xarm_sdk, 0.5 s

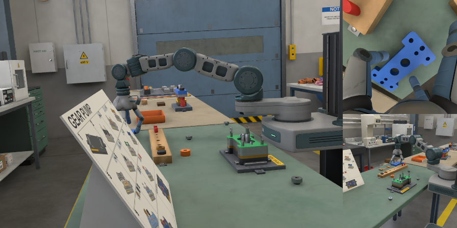R 723 -228 878, 0 0 -100, 100 -8 0, 74, tips 0 -46 158, 124 0 138, 0 46 158, -124 0 138. Base. Camera 656 1271 1177, -9 -98 -16, -99 10 -6
arm.set_servo_cartesian([722.9, -227.6, 878.4, -180.0, 0.2, 85.6])
arm.set_gripper_position(390)
arm.move_thumb(0.0, -46.1, 157.7)
arm.move_index(124.1, 0.0, 137.8)
arm.move_middle(0.0, 46.5, 157.6)
arm.move_ring(-124.0, 0.0, 138.2)
base.move(0.0, 0.0, 0.0)

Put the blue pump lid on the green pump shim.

arm.set_servo_cartesian([723.1, -227.7, 869.3, -180.1, 0.3, 85.6])
arm.set_gripper_position(357)
arm.move_thumb(0.0, -41.1, 157.7)
arm.move_index(124.4, 0.0, 137.6)
arm.move_middle(0.0, 41.5, 157.6)
arm.move_ring(-124.2, 0.0, 137.8)
